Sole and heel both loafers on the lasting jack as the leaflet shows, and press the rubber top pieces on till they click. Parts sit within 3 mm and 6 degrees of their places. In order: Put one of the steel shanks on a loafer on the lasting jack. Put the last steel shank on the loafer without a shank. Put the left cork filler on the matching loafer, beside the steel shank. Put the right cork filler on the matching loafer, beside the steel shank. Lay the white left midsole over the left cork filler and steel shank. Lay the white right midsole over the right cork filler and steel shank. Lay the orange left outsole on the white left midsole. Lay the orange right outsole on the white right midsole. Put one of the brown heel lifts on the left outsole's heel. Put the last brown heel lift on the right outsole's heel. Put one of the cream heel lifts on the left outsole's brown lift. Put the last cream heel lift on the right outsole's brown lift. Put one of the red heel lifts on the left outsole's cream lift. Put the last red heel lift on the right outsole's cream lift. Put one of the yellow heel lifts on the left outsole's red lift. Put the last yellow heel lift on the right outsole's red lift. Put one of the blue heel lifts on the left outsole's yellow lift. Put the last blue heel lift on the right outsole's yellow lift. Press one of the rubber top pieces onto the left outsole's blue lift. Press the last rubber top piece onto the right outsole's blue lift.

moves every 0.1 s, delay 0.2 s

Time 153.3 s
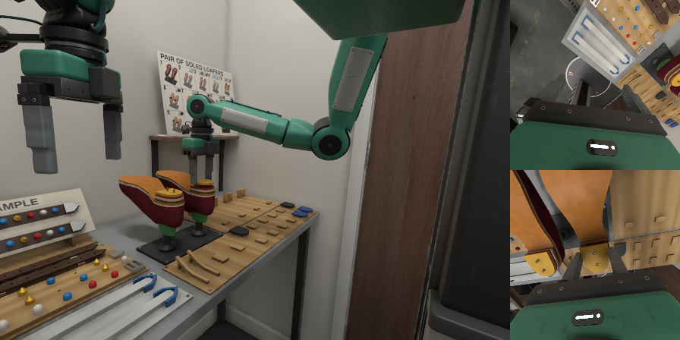C509 R460544431499600499556501583050e551506418 L442516331501600500507500600110e406456245

R501502500
hold
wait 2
R502487500
R505474501
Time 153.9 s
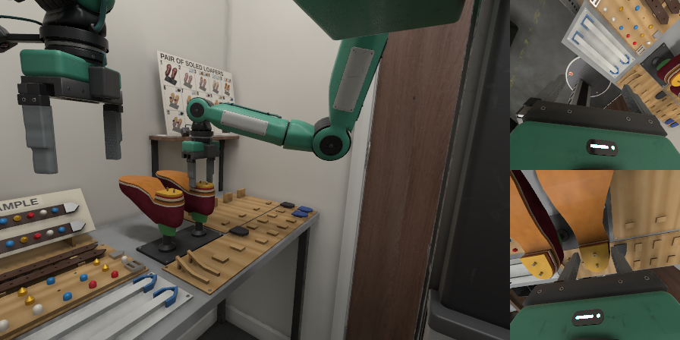C509 R460546431500600500556500583060e551506418 L442516331501600500507500600110e406456245

R514473508
R525481515500499500500
R535490522
R542499527500499500497
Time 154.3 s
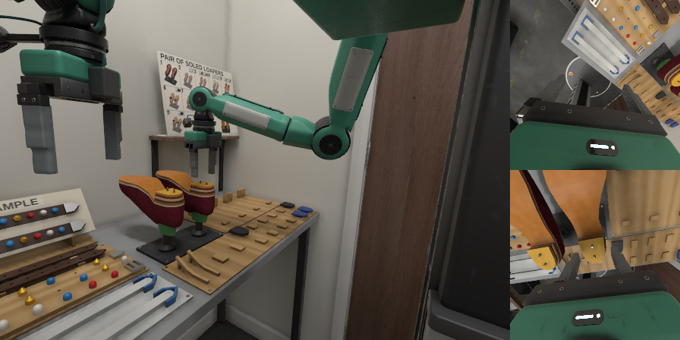C509 R464537433499600500556500583060e555505421 L442516331501600500507500600110e406456245

R544505528500499500500
R544509528500499500500e541493507
R542513527500499500500
R542518526500499499500
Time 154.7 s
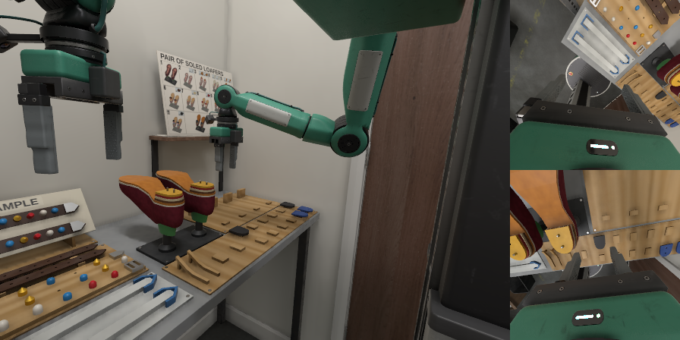C509 R480536443499600500555500584057e569503425 L442515331501600500507500600110e406456245

R541522526500499500500
R539525525500499500500
R539527525500499500500
R538526525500499500500
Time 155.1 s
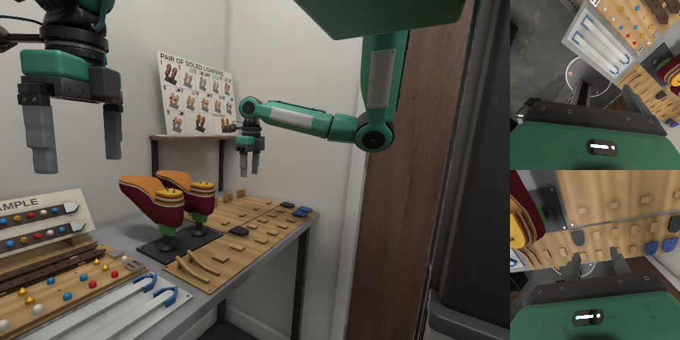C509 R501545456499600500553501585057e590498426 L442516331501600500507500600110e406456245

R539526524
R538526524501499500500
R539526525
R539526524500499500500
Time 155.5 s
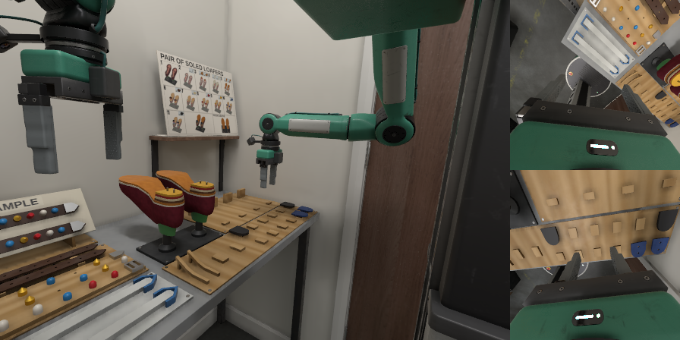C509 R518556466500600499552501586057e602493426 L442516331501600500507500600110e406456245

R539526524500499500500
R537525524501499500500
R534523521501499500500
R528519518
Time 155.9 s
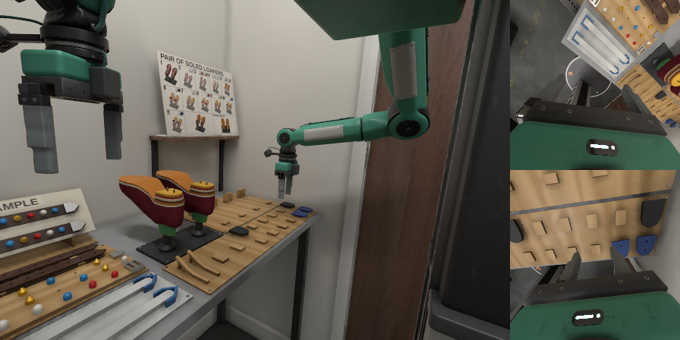C509 R533566476499600499551501586057e608489427 L442515331501600500507500600110e406456245

R521514512
R513508507500499500500
R506504503
hold
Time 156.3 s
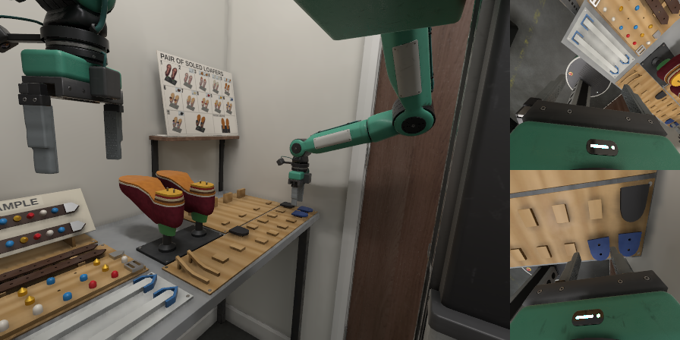C509 R546575483499600499550501587057e611486427 L442515331501600500507500600110e406456245

hold
hold
hold
R500513500
R500524500
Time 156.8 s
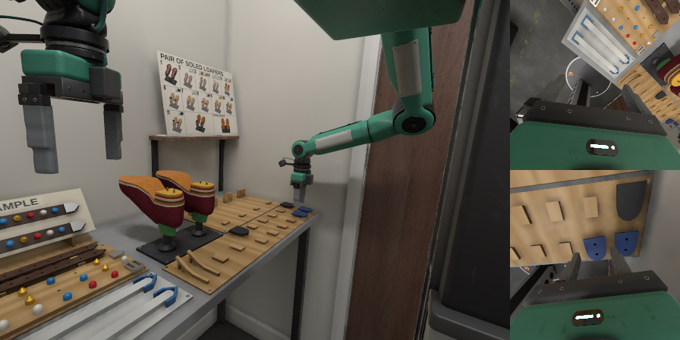C509 R547576484500600499549501587057e611486428 L442515331501600500507500600110e406456245

R500524500
R500518500
R501510499
R501503499
